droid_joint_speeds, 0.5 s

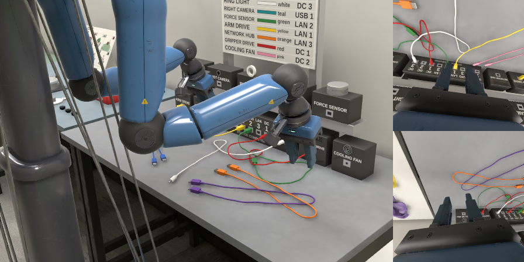R joints 28 -13 121 13 -93 -39, 393 -327 176, 34 7 -94, -22 97 -1, 34. L joints -9 2 103 -4 -80 8, 534 160 161, 42 0 -91, 0 100 0, 34. Torso joints 837. Base. Camera -410 -921 654, 58 72 -38, 76 -65 -5

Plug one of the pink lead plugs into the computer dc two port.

[-0.04, 0.02, -0.02, -0.02, 0.00, 0.03, 0.64, 0.02, 0.02, -0.04, 0.01, 0.01, -0.02, 0.64, 0.000, 0.057, 0.041, -0.004]
